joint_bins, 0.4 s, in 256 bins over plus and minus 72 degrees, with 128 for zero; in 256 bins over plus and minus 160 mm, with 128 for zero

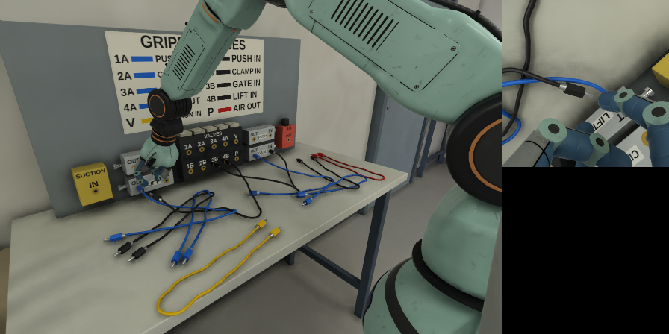R joints -16 42 86 -5 19 3, 637 184 98, 42 12 -90, 87 25 43, 33, tips 0 28 102, 20 11 146, -19 11 147. Torso joints 281. Base. Camera -57 398 413, 72 -59 -37, -63 -77 -1

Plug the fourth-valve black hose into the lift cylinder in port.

137 133 122 179 140 75 58 128 128 128 128 128 128 128 128 128 128 128 128 128
